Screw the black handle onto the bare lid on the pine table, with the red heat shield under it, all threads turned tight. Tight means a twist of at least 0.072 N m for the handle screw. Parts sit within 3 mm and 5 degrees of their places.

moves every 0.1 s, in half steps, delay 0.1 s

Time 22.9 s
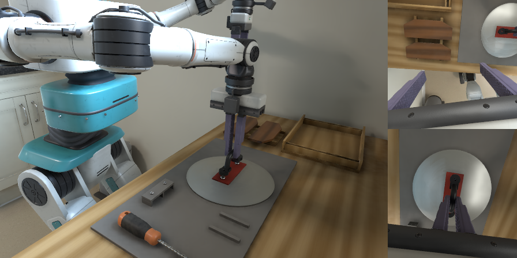C523 R529579405501600500584499446013e473504354 L539533473500600500464500407128e510478542

R500514500500502502500
R500520500
R500522500
R498514500
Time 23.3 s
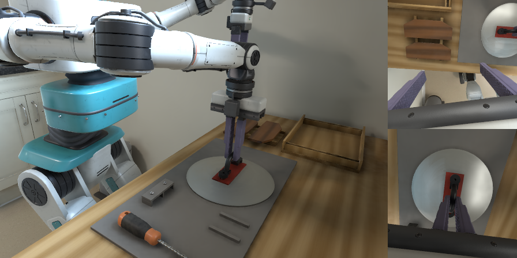C523 R529582405500600500583500445013e474506355 L539533473500600500464500407128e510478542

hold
hold
hold
R500500500
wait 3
R500500500500500500521
hold
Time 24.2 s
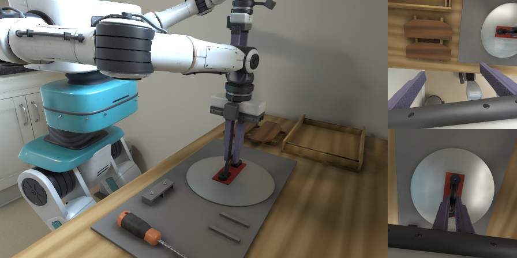C523 R529583405500600500583500445013e473506355 L539533473500600500464500407128e510478542

hold
hold
R500492500
R498470498
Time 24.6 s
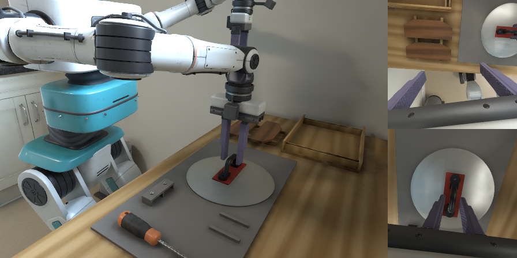C523 R529583405500600500583500445034e473506355 L539533473500600500464500407128e510478542

R482454493502500500488
R451456483
R424468472500500500500
R410486467
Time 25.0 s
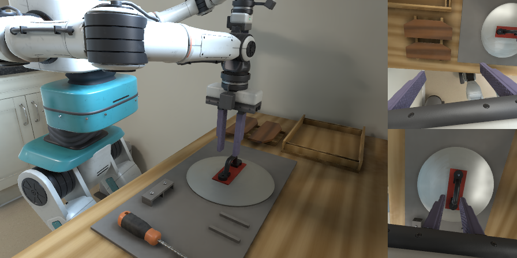C523 R521574402500600501583500445022e468501346 L539533473500600500464500407128e510478542

R406498465
R404502465
R402504465
R404508467
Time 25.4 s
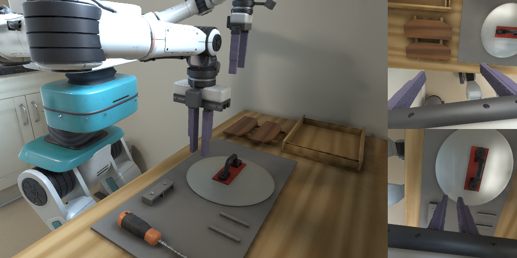C523 R501573395501600501584500445022e454501332 L539533473500600500464500407128e510478542

R416522471498498502500
R445554479
R471572490e490530493
R488564497e500526498
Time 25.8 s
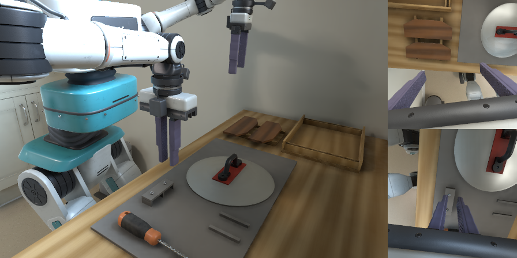C523 R485581390501600500584499446022e446505326 L539533473500600500464500407128e510478542

R496542500e502518500
R500520500
hold
hold
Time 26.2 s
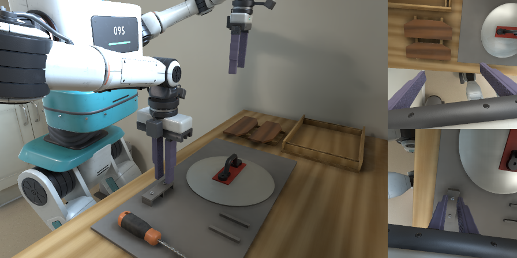C523 R484589390500600500584500446022e447508326 L539533473500600500464500407128e510478542

hold
R500512502
R500522502500502500500
R498518500
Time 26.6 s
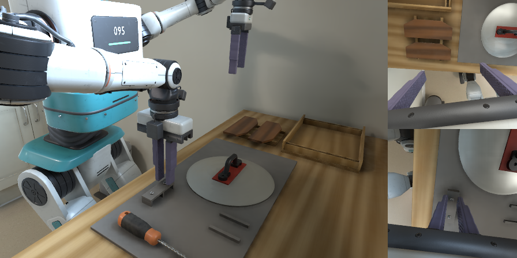C523 R485591390500600500584500445022e447509327 L539533473500600500464500407128e510478542

hold
R500500500
hold
R500500500500500500478
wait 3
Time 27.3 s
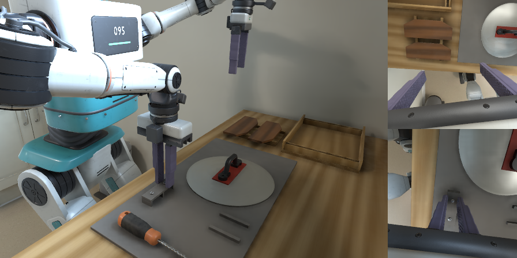C523 R484592390500600500583500445022e447509326 L539533473500600500464500407128e510478542

hold
hold
R500496500
R500476500
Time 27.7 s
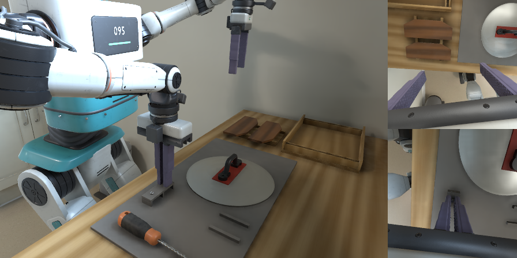C523 R484592390500600500583500445008e447509326 L539533473500600500464500407128e510478542

R500452500
R500430500
R506418502
R529426514
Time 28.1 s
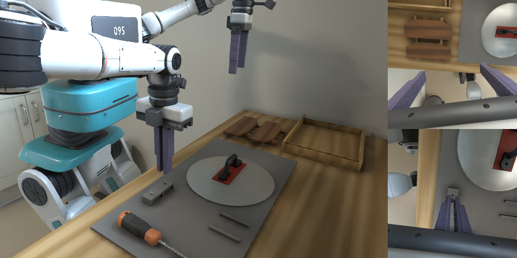C523 R485578390500600500583500445008e446503326 L539533473500600500464500407128e510478542

R554446529
R572472538e557480545
R582492542e559490551
R587500543
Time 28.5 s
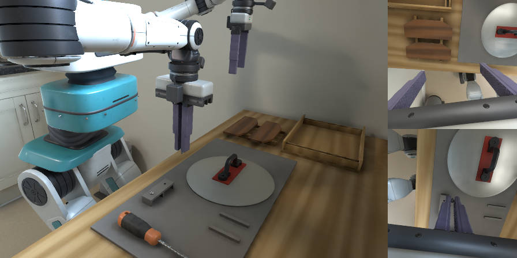C523 R500570397499600500583501445008e458498336 L539533473500600500464500407128e510478542

R589502543
R589502543
R587502543
R587502543
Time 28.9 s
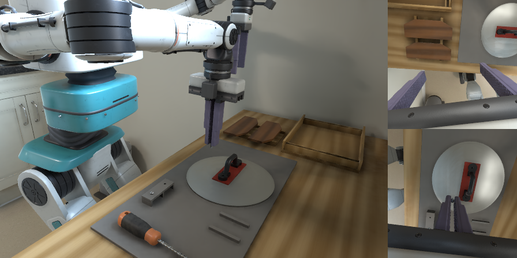C523 R519570407499600500583501445008e470499350 L539533473500600500464500407128e510478542

R584506541
R570528534
R549552523
R527556511
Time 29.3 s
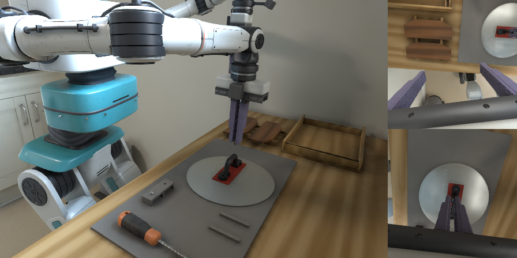C523 R534576414499600500583501445008e478504365 L539533473500600500464500407128e510478542

R508546502502502498500
R502526498
hold
hold
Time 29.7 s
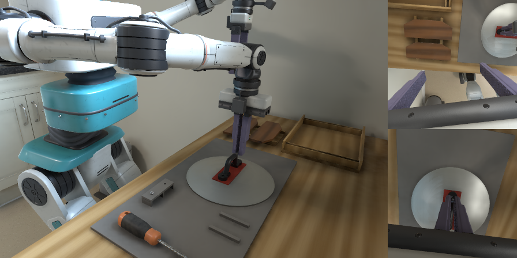C523 R535582415500600501583500444008e478507366 L539533473500600500464500407128e510478542

hold
R500506500498500500500
R498512500
R498518502
R500520500
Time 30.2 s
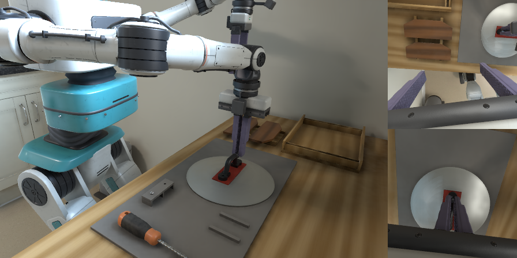C523 R535584415500600500583500444008e478508366 L539533473500600500464500407128e510478542

R500522500
R500518500
R500510500
R500504500
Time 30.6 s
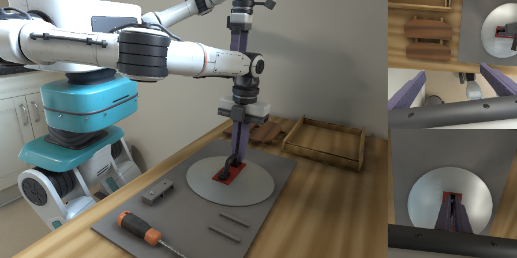C523 R535588415500600500583500444008e479510366 L539533473500600500464500407128e510478542

hold
hold
R500500500
hold
hold
hold
R500500500500500500512
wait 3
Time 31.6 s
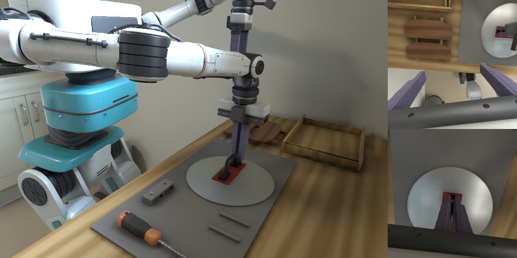C523 R535588415500600500583500444014e479510366 L539533473500600500464500407128e510478542

hold
hold
R500492500
R500468500
R492446496
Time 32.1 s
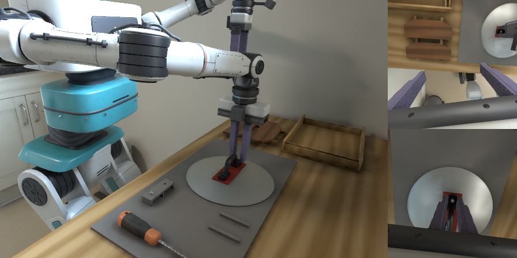C523 R535586415500600500583500444020e478508366 L539533473500600500464500407128e510478542

R475434483500500500503
R452440469
R429468454
R415492447
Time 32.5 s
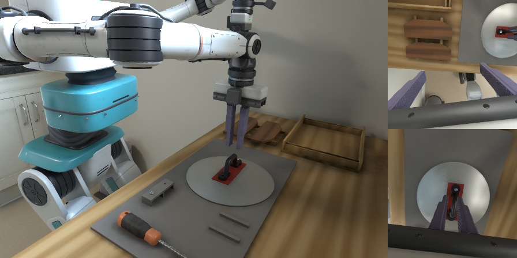C523 R527573410501600500583499444020e473502354 L539533473500600500464500407128e510478542

R411500445
R411502443500498502500
R411502443
R411502445
